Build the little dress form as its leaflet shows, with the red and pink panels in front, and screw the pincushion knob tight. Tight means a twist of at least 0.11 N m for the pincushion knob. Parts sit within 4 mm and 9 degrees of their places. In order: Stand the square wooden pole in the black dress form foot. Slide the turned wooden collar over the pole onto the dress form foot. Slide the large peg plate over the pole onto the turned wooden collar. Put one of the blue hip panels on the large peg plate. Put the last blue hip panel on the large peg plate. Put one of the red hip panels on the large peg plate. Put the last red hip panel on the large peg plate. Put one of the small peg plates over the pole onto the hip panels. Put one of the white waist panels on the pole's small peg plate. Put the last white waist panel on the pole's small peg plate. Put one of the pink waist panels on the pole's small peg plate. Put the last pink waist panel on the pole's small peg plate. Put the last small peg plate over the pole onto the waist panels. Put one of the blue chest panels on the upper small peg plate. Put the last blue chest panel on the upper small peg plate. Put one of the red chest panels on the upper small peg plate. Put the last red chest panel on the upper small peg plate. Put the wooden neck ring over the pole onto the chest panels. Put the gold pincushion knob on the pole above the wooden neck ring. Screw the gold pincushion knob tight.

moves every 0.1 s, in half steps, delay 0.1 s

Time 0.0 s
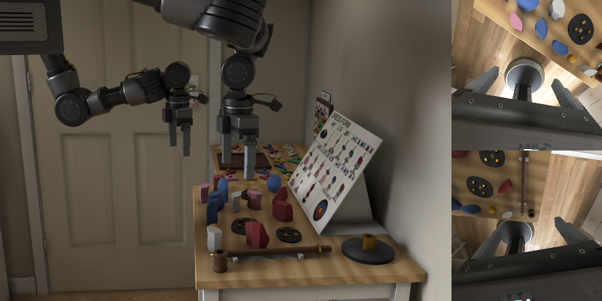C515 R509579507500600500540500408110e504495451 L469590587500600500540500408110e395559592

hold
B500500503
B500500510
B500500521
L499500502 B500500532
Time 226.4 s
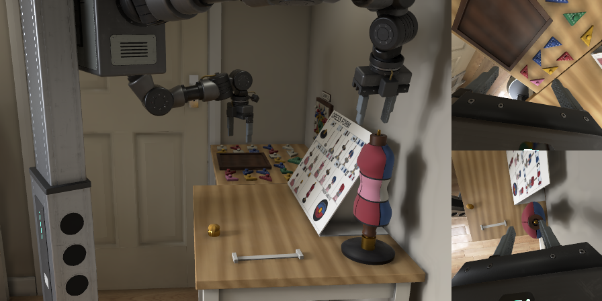C515 R584553522499594534598495519049e532479470 L515605685500600500553500415110e443565661

R403550530491448485500
R409570526492450488500
R410576525492450488500
R410580523492450488500
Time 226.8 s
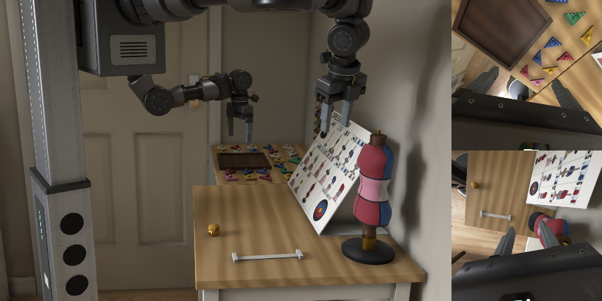C515 R564561528498596526584487553049e527483464 L515605685500600500553500415110e443565661

R412576524492450490500
R412578524492450490500
R414576524492450490500
R412578524493452492500
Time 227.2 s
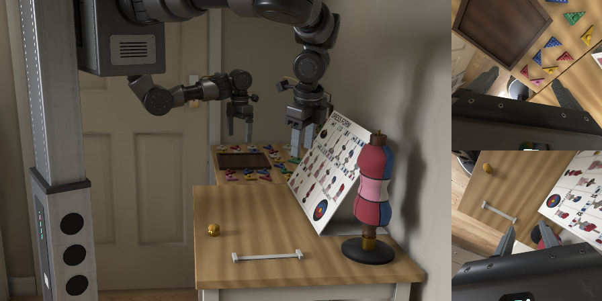C515 R547577532498598519559485579049e529486466 L515605685500600500553500415110e443565661

R412576524493452492500e539534549
R412576524493450492500e541550554
R412576524493450492500e543560566
R415576523492452494500
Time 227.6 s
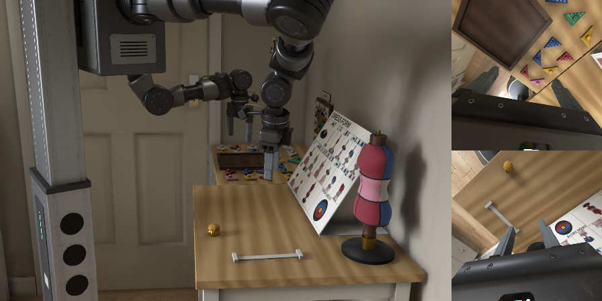C515 R529593537499599513528488595049e537493476 L515605685500600500553500415110e443565661

R414576524491452496500
R414576524493450497500
R415576523493450497500e515598584
R418570520493454497500e500602581
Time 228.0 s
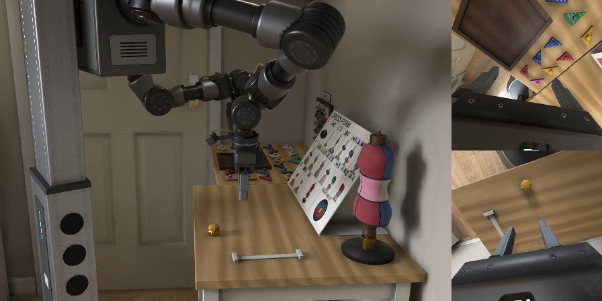C515 R512609542499600506493494600049e545508493 L515605685500600500553500415110e443565661

R428562518493460497500
R447544515495470498500
R467530509496480498500
R484514506498490499500
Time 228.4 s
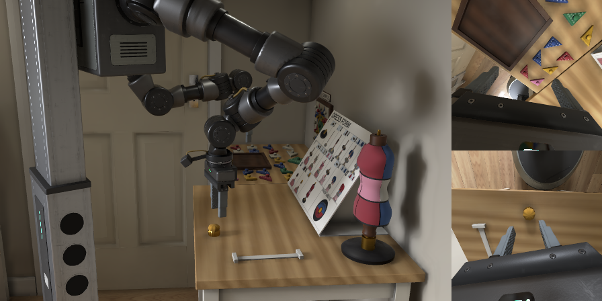C515 R497622546500600501465499594049e545526509 L515605685500600500553500415110e443565661

R490508502500494500500
R496504500500498500500
hold
hold
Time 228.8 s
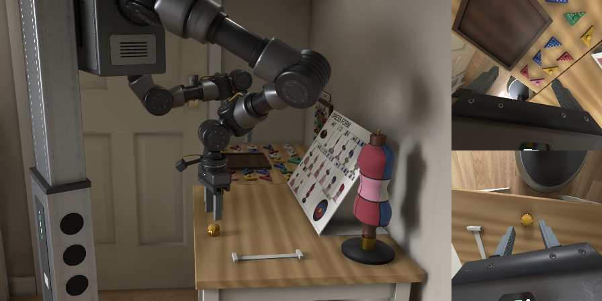C515 R495624547500600500460500592049e544529512 L515605685500600500553500415110e443565661

hold
R502516501
R504534502
R502548501
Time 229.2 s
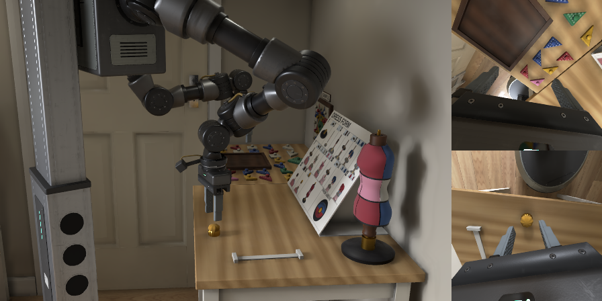C515 R495625547500600500460500592049e544529512 L515605685500600500553500415110e443565661

R502552501
R500544500
R500530500
R500514500
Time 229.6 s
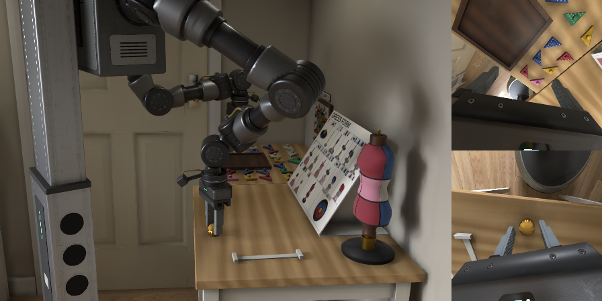C515 R496635547500600500460500592049e540534510 L515605685500600500553500415110e443565661

hold
hold
hold
R500500500500500500475
